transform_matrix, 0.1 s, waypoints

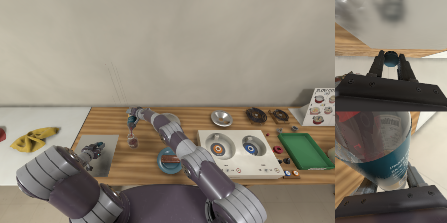R 655 257 144, 54 61 -58, -9 72 68, 61. L 450 456 54, 80 -5 -60, 15 98 12, 33. Base. Head 0 49. Camera 21 4 886, 66 0 -75, 0 -100 0
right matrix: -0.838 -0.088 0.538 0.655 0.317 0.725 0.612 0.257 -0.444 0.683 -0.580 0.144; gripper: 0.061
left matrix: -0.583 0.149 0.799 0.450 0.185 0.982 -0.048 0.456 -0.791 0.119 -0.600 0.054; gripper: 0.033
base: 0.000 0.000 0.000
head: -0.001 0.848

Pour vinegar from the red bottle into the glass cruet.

right matrix: -0.816 0.210 0.539 0.657 0.550 0.569 0.611 0.223 -0.178 0.795 -0.579 0.112; gripper: 0.055
left matrix: -0.585 0.146 0.798 0.449 0.179 0.983 -0.049 0.456 -0.791 0.114 -0.601 0.053; gripper: 0.027
head: -0.012 0.847
